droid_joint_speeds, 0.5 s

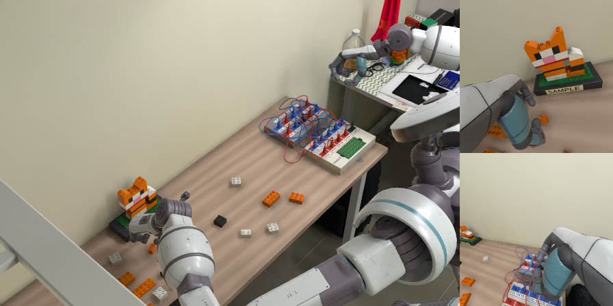R joints 116 91 -82 115 106 -47 30, 637 -397 272, -1 57 -82, 100 1 0, 7, tips 24 39 133, 26 78 135, 9 54 93. L joints 81 66 -60 103 44 -67 67, 772 443 43, 4 -7 -100, -90 -43 0, 19, tips 24 -31 133, 25 -86 135, 9 -55 93. Torso joints 422. Camera -244 1157 1560, 50 -54 -68, -74 -67 -1

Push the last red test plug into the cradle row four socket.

[0.00, 0.00, 0.00, 0.00, 0.00, 0.00, 0.00, 0.94, 0.000, 0.000, 0.000, 0.000, 0.000, 0.000, 0.000, 0.000, 0.000, -0.08, -0.02, -0.01, 0.00, -0.08, 0.05, 0.06, 0.84, 0.000, 0.000, 0.000, 0.000, 0.000, 0.000, 0.000, 0.000, 0.000, 0.000]
